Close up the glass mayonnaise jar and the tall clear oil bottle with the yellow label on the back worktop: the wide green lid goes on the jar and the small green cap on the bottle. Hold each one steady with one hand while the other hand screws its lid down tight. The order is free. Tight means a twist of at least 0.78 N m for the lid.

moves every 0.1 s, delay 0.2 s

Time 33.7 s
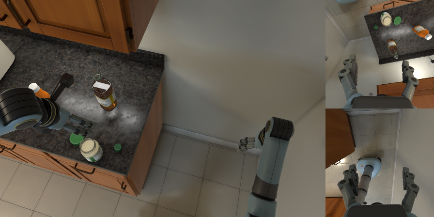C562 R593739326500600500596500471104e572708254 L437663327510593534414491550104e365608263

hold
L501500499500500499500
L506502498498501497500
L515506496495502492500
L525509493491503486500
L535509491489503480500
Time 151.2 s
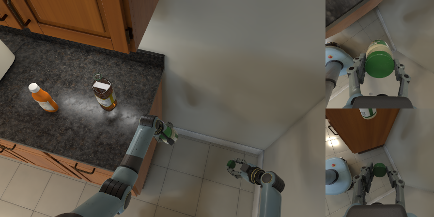C562 R580782325460576550562482576035e577719223 L502783362530594517573466559069e461712279

L473463487504512495500
L471464487504511495500
L470465488504511496500
L469467488503510498500
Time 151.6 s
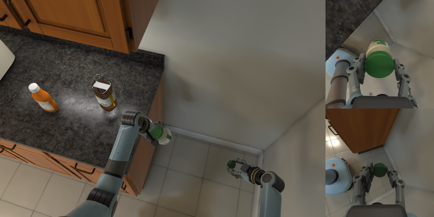C562 R580782325460576551562482576035e577719223 L492769357539591514579459546069e448717273

L467469488502509500500
L464472487501509501500
L462476486500508503500
L460479485499507505500
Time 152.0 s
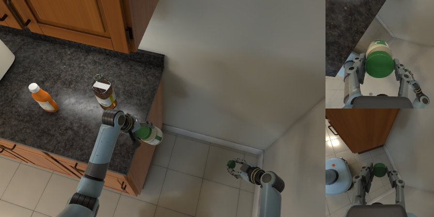C562 R580782325460576551562482576035e577719223 L479756353543590512583456533069e434717271

L458483486499506507500
L456488486499506508500
L454493487499506510500
L453496488498506511500
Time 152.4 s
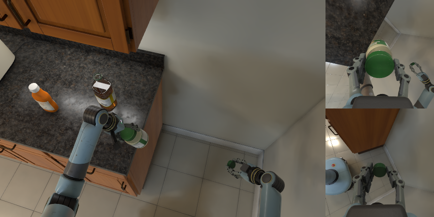C562 R580782325460576551562482576035e577719223 L463748347538592507589462524069e418714270

L453499491499506512500
R501499499499500500500 L453502492499506512500
L453505492500506512500
R500499500 L454507493499506512500
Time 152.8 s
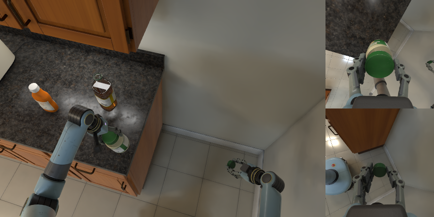C562 R580782325460576551562482576035e577719223 L444746343524597503596476516069e404708269

L459509494500506512500
L465511496500505510500
L477514497500503507500
L487517498499502504500
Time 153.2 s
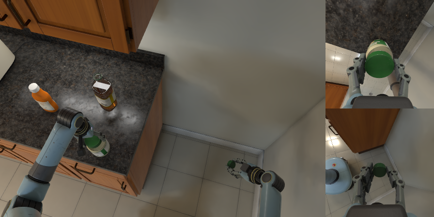C562 R580782325460577550562483577035e577719223 L425750340507600500599493507069e394703266

L496515499
L499511499
L500506499
L501505499500500501534
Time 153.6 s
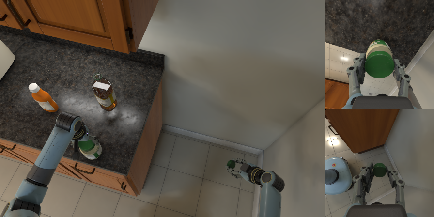C562 R580782325460577550562483577035e577719223 L418758339501600500600499504069e394704264

hold
hold
hold
hold
